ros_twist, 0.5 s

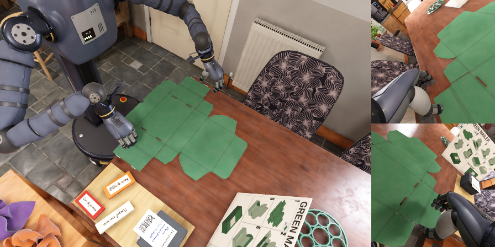R 431 -190 817, -14 0 -99, 99 1 -14, 56, tips 15 11 124, 21 82 125, 4 82 125, -13 83 122, -28 84 109. L 541 246 806, -14 0 -99, -99 -1 14, 56, tips 15 -11 125, 21 -82 125, 4 -82 125, -12 -83 122, -27 -85 109. Base. Camera 847 -444 1612, -28 47 -84, 81 59 6

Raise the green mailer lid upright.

right_twist: {linear: {x: 0.000, y: 0.000, z: 0.000}, angular: {x: 0.00, y: 0.00, z: 0.00}}
right_gripper: {position: 0.055}
right_thumb: {thumb_x: 0.000, thumb_y: 0.000, thumb_z: 0.000}
right_index: {index_x: 0.000, index_y: 0.000, index_z: 0.000}
right_middle: {middle_x: 0.000, middle_y: 0.000, middle_z: 0.000}
right_ring: {ring_x: 0.000, ring_y: 0.000, ring_z: 0.000}
right_little: {little_x: 0.000, little_y: 0.000, little_z: 0.000}
left_twist: {linear: {x: 0.030, y: 0.000, z: 0.000}, angular: {x: 0.00, y: 0.00, z: 0.00}}
left_gripper: {position: 0.056}
left_thumb: {thumb_x: 0.000, thumb_y: 0.000, thumb_z: 0.000}
left_index: {index_x: 0.000, index_y: 0.000, index_z: 0.000}
left_middle: {middle_x: 0.000, middle_y: 0.000, middle_z: 0.000}
left_ring: {ring_x: 0.000, ring_y: 0.000, ring_z: 0.000}
left_little: {little_x: 0.000, little_y: 0.000, little_z: 0.000}
cmd_vel: {linear: {x: -0.033, y: 0.000}, angular: {z: 0.000}}
